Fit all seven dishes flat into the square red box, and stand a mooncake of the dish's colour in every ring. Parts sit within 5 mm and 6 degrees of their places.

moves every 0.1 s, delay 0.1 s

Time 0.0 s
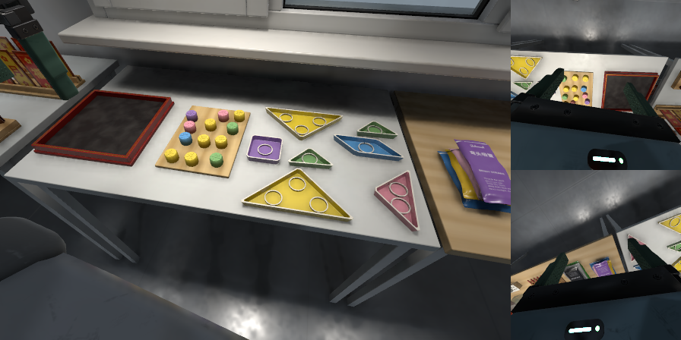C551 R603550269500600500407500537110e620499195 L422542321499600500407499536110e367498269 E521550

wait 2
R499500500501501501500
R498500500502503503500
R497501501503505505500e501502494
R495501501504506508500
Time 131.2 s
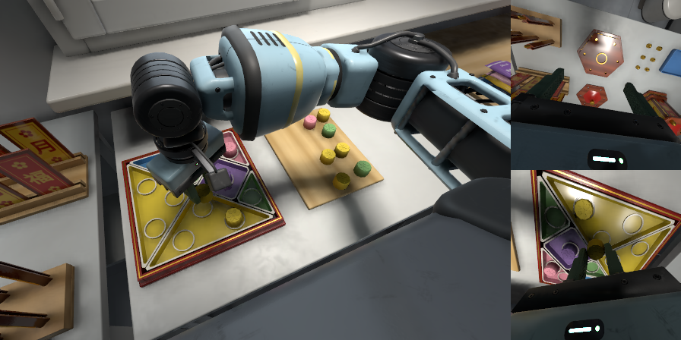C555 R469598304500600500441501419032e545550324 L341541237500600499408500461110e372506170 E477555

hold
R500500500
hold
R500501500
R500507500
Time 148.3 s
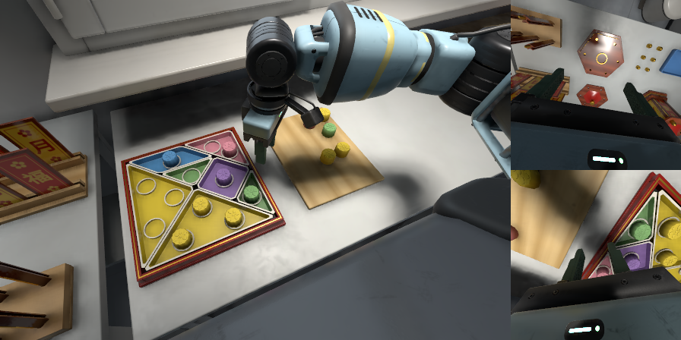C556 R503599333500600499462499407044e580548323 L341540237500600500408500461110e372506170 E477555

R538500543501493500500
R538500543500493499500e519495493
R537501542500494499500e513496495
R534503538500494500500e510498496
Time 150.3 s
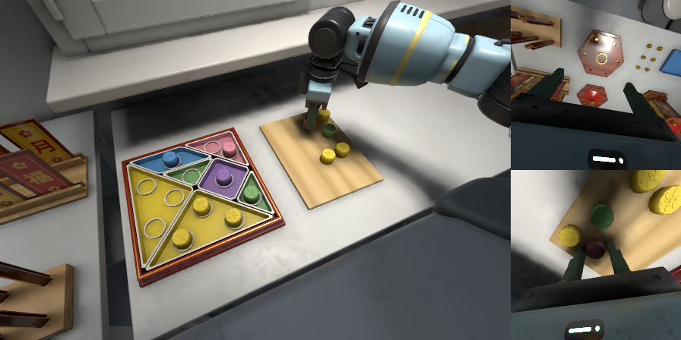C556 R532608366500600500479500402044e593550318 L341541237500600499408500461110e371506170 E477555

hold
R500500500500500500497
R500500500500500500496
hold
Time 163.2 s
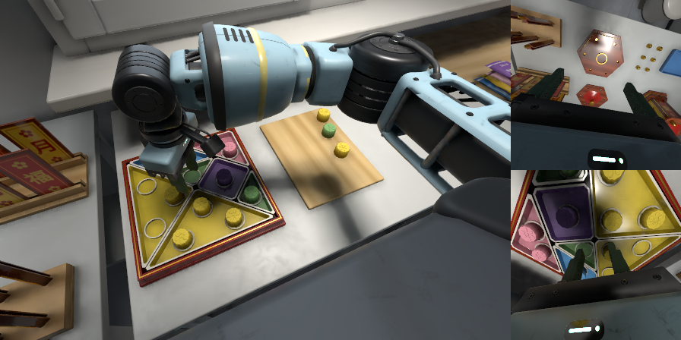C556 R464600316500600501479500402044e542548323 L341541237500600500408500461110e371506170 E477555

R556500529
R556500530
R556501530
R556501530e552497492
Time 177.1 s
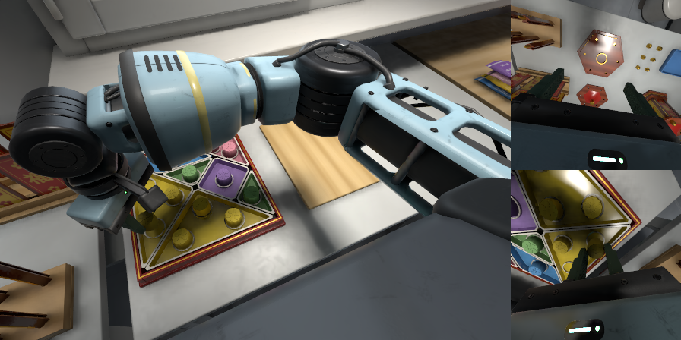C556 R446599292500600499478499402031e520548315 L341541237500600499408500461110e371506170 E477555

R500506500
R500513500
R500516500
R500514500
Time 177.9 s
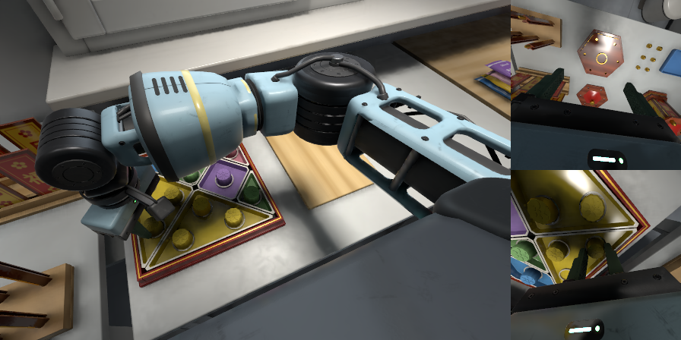C556 R446606292500600499478499402035e520552315 L341541237500600500408500461110e371506170 E477555

hold
R500500500
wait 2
R504488503
R510477508500500500504
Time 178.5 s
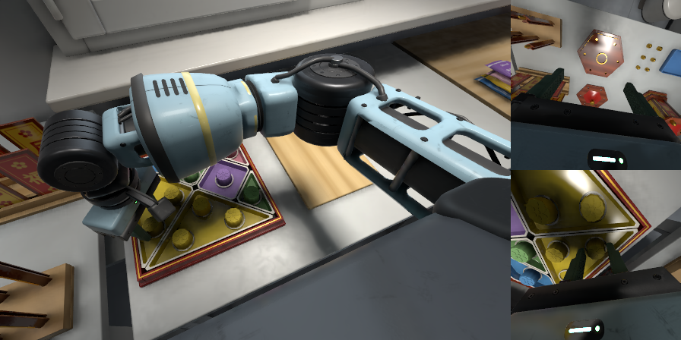C556 R446607292500600499478499402039e520552315 L341541237500600499408500461110e371506170 E477555

R524480521
R538489533e543491519
R546496539
R547499539
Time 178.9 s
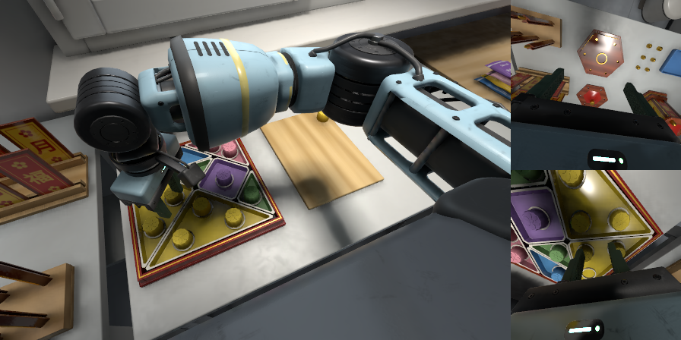C556 R458599303500600500478499402043e531548320 L341541237500600500408500461110e371506170 E477555

R547500539
R547500539e550497507
R546500539e548496504
R546500539e547496501
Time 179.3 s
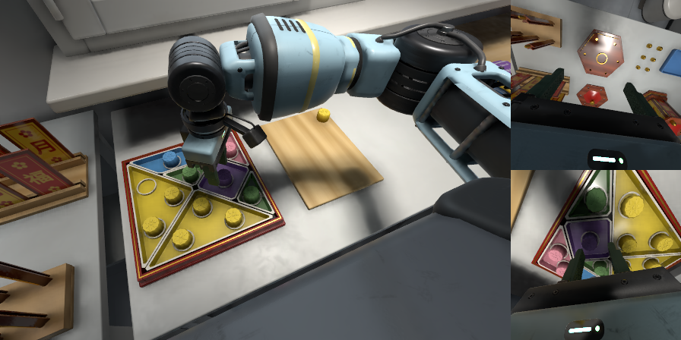C556 R479599320500600499478499402043e554548325 L341541237500600500408500461110e371506170 E477555

R547500539
R547500539501500499500
R547501539
R546500539
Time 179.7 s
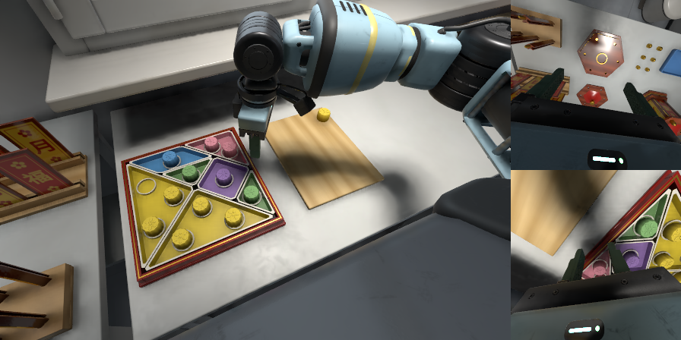C556 R499599337500600500479500402043e573546324 L341540237500600500408500461110e371506170 E477555

R546500539500500500500e533497491
R547500539e529495491
R547500539e525497491
R546500538e519498493
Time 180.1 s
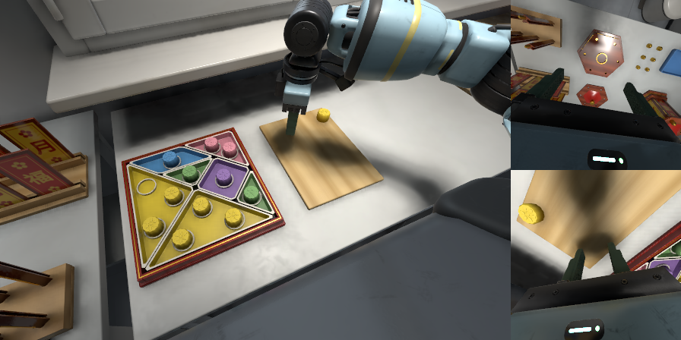C556 R519599354500600500479500402043e588546321 L341541237500600500408500461110e371506170 E477555

R544501537e515499494
R540503534e510499496
R531507527
R521509518
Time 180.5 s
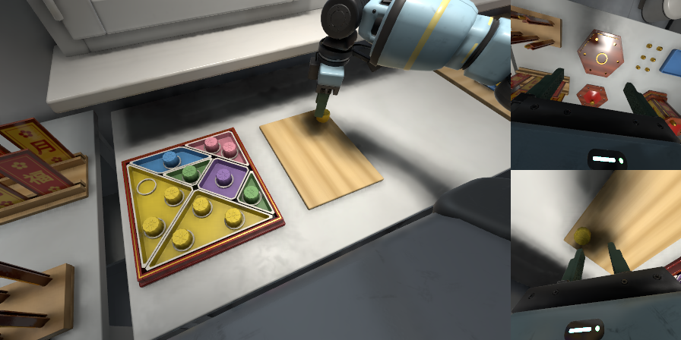C556 R538600369500600500479500402043e595545318 L341541237500600500408500461110e371506170 E477555

R510507509
R503503502
hold
hold
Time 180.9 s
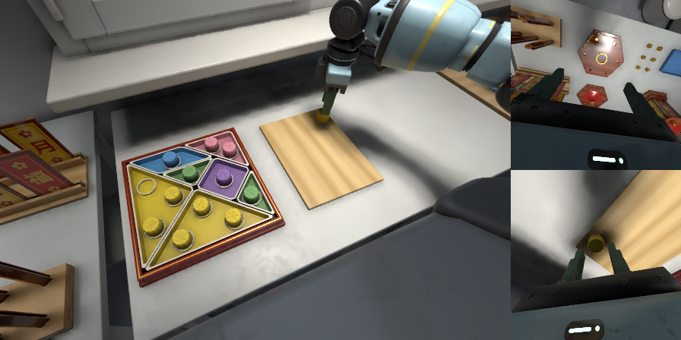C556 R542603373500600500479500402043e596546317 L341541237500600500408500461110e371506170 E477555

R500506500
R500511499
R500513499
R500511500
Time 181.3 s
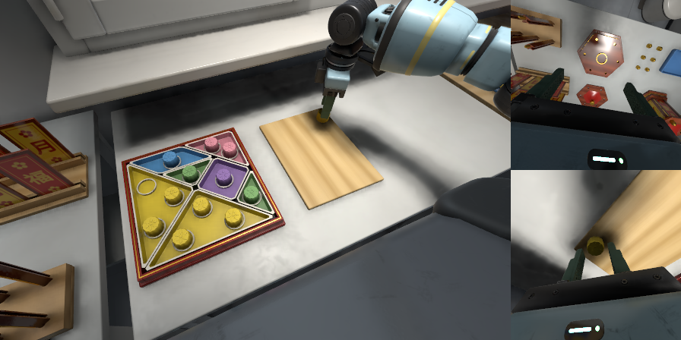C556 R542606373500600500479500402043e596547317 L341541237500600499408500461110e371506170 E477555

R500508500
R500504500
hold
hold
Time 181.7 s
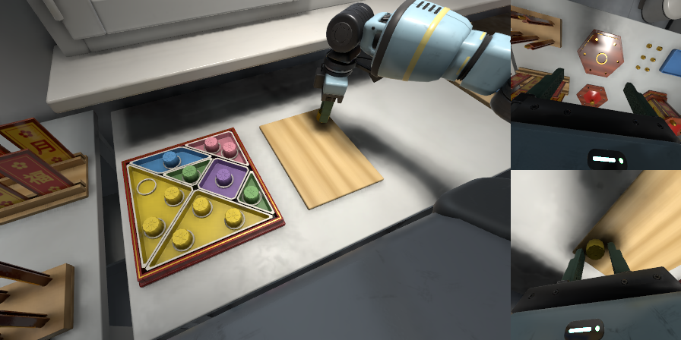C556 R542609373500600500479500402043e596549317 L341541237500600499408500461110e371506170 E477555

R500500500500500500497
R500500500500500500496
hold
R500500500500500500497
hold
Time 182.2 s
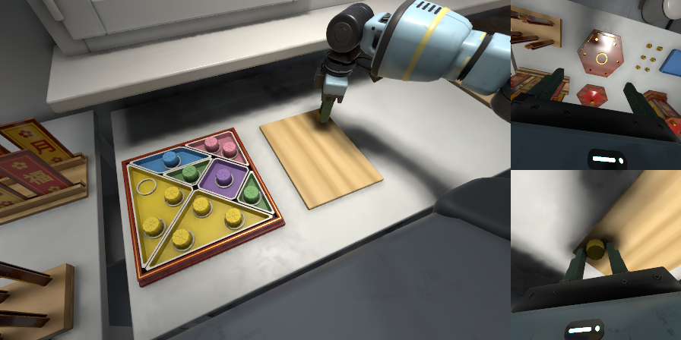C556 R542609373500600500479500402039e596549317 L341541237500600499408500461110e371506170 E477555

R500500500500500500497
hold
R500500500500500500497
hold
hold
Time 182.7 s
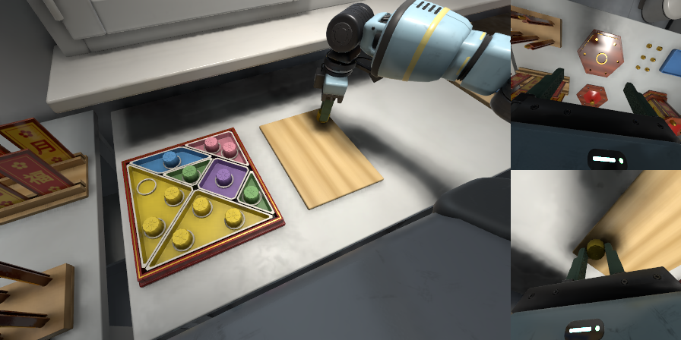C556 R542609373500600500479500402032e596549317 L341541237500600499408500461110e371506170 E477555

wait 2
R499486501
R496473499
R481470490
R464476480e485489508
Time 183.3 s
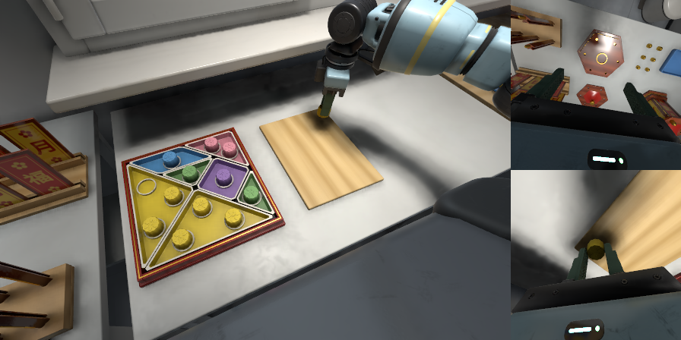C556 R541603373500600500479500402032e596547317 L341541237500600499408500461110e371506170 E477555

R452486475e478493510
R447495472e474499510
R446500472e470502510
R447500472e467499510
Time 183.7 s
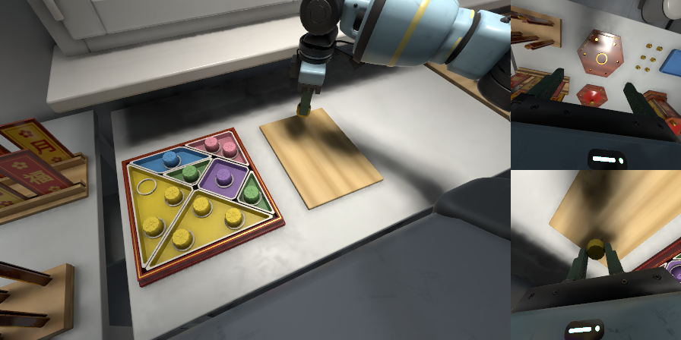C556 R522596362500600500479500402032e588544321 L341541237500600499408500461110e371506170 E477555

R447500471
R446500472
R446500472
R447500472
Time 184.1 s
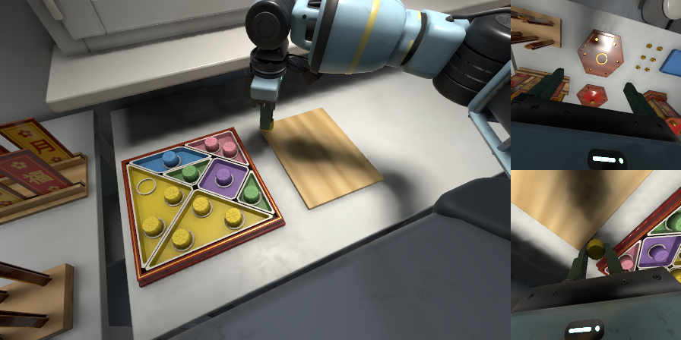C556 R499596350500600500479500402032e572544325 L341541237500600499408500461110e371506170 E477555

R447500471e454499501
R446500471e452498498
R446500472e451500494
R446500471e449500491
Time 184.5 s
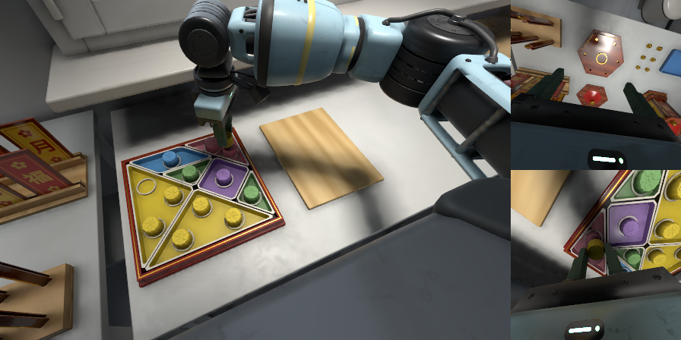C556 R476596337500600500479500402032e552544325 L341541237500600499408500461110e371506170 E477555

R447500471e449498488
R447500472e448500483
R449501473e448501479
R453504475499500500500e455499477
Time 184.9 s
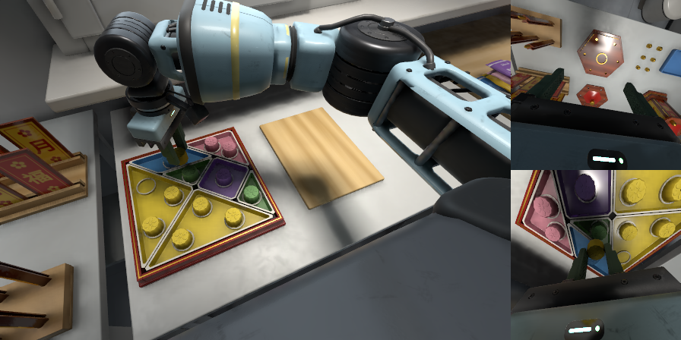C556 R452596325501600500479500402032e529544320 L341541237500600499408500461110e371506170 E477555

R465508481e466501481
R476510487e477505485
R488507494
hold
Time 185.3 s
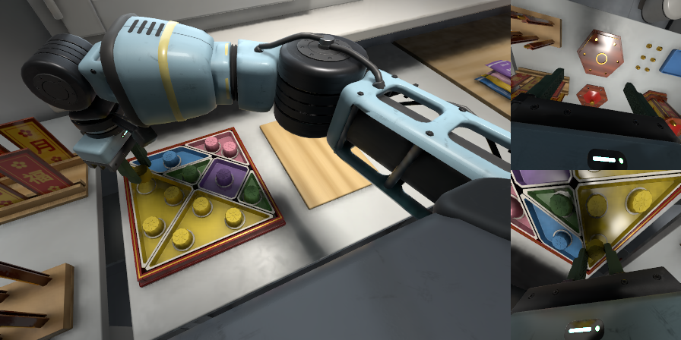C556 R436599316501600499478500402032e513545311 L341541237500600499408500461110e372506170 E477555

hold
hold
R500506500
R500513500
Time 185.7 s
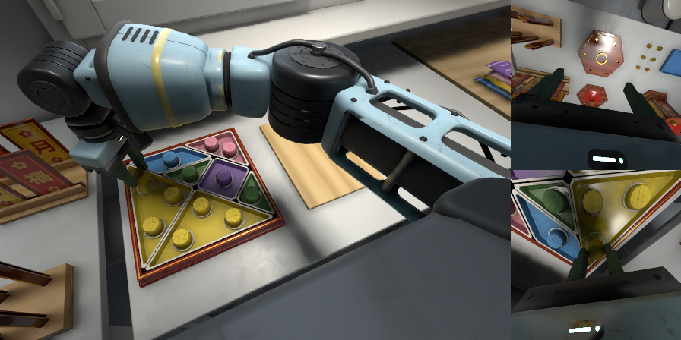C556 R435600316501600499479499402032e512546310 L341541237500600499408500461110e371506170 E477555

R500515500
R500513500
R500509500
R500506500500500500508
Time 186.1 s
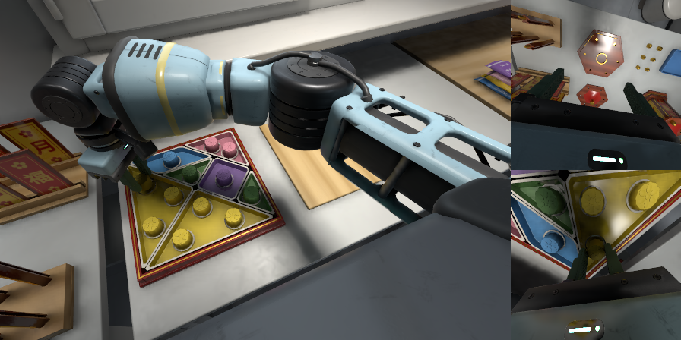C556 R435605316501600499479499402032e512549310 L341541237500600499408500461110e371506170 E477555

R500503500
hold
hold
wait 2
R505489501
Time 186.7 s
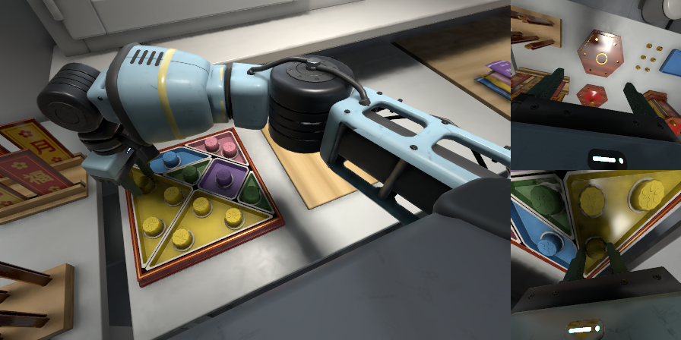C556 R435607316500600499479499402040e512550310 L341541237500600499408500461110e371506170 E477555

R513477503500500500531
R530474506
R546477508e547488526
R554477510500500500500e554487525
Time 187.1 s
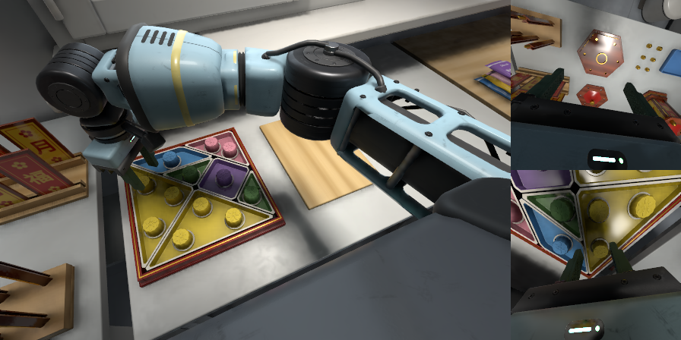C555 R442600317500600500479500402056e519547315 L341541237500600500408500461110e372506170 E477555

R555475510e554488520
R554473509500500500500e554488516
R554473509e551488511
R553473509e551488507
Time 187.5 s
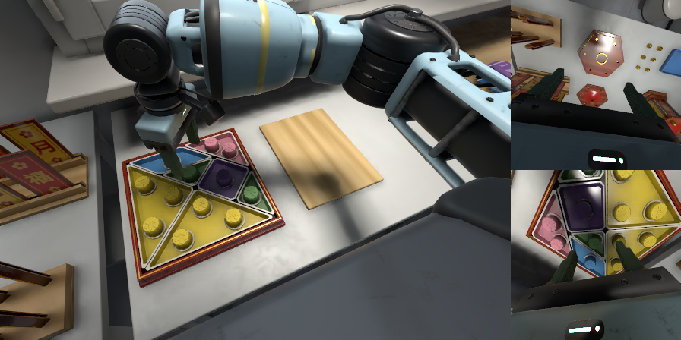C555 R465589321500600500479500402071e542541324 L341541237500600500408500461110e371506170 E477555

R553473509500500500500e550487503
R553479509
R550482509
R542491507
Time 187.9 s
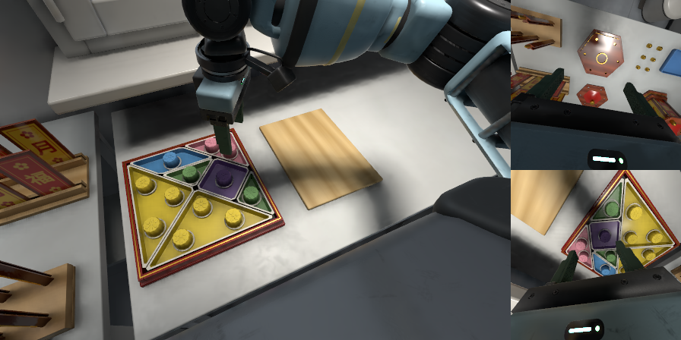C555 R487579325499600501479500402071e564538326 L341542238500600500408500461110e371506170 E477555

R530495505
R516499503
hold
hold
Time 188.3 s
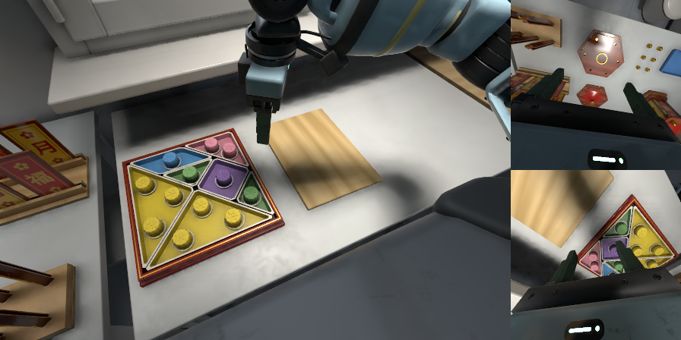C556 R501576328499600500479500402071e577537324 L341542238500600500408500461110e371506170 E477555

hold
hold
hold
hold
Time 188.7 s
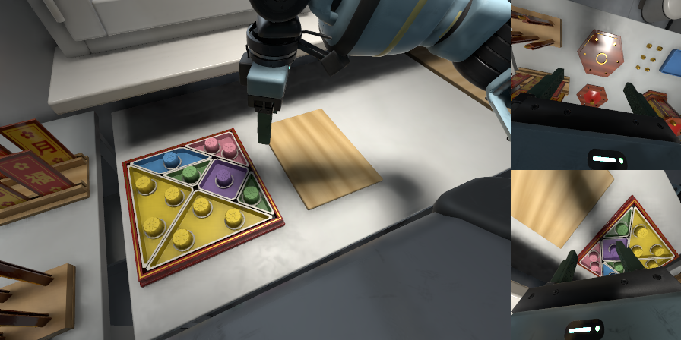C556 R501576328500600500479500402071e577538324 L341542238500600500408500461110e371506170 E477555

hold
hold
hold
hold
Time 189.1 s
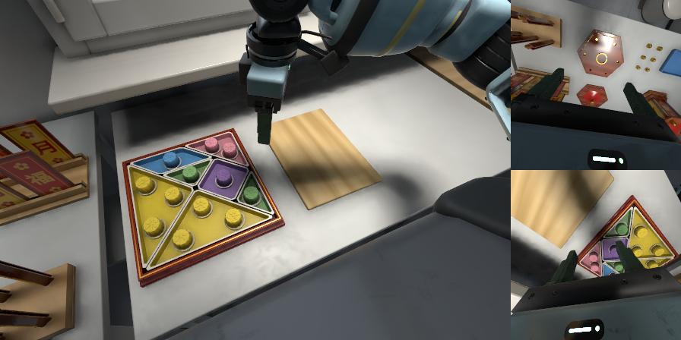C556 R501576328500600500479500402071e577538324 L341542238500600499408500461110e371506170 E477555

hold
